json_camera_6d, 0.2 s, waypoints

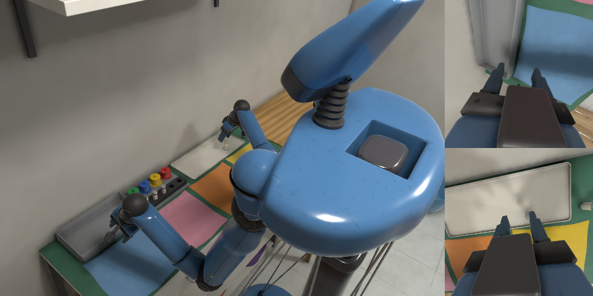R 9 -56 1765, -36 58 73, 61 -44 66, 44. L -353 288 1207, -42 53 74, 67 73 -14, 60. Base. Camera 1113, 7 -80 -60
{"right": {"position": [0.009, -0.056, 1.765], "rotation": [-0.704, -0.683, 0.197, 0.612, -0.441, 0.657], "gripper": 0.044}, "left": {"position": [-0.353, 0.288, 1.207], "rotation": [0.616, -0.438, 0.655, 0.669, 0.730, -0.142], "gripper": 0.060}, "base": [0.000, 0.000, 0.000]}

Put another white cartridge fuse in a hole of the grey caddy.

{"right": {"position": [0.016, -0.060, 1.777], "rotation": [-0.707, -0.678, 0.200, 0.612, -0.446, 0.653], "gripper": 0.044}, "left": {"position": [-0.353, 0.288, 1.207], "rotation": [0.616, -0.438, 0.655, 0.669, 0.730, -0.142], "gripper": 0.060}, "base": [0.000, 0.000, 0.000]}
